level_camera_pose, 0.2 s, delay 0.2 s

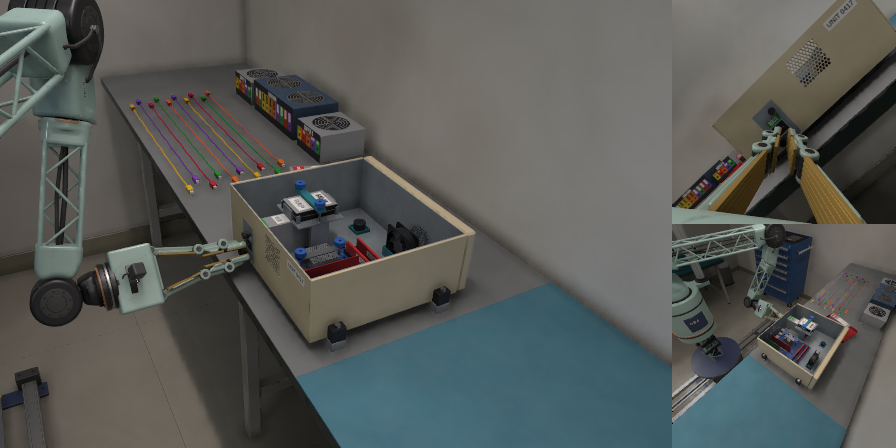R -176 670 970, 87 0 49, 30 78 -54, 12. Base. Camera 1512, 2 52 85, 100 -5 0
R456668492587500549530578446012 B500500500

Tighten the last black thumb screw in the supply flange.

R455667493587500549544545422027
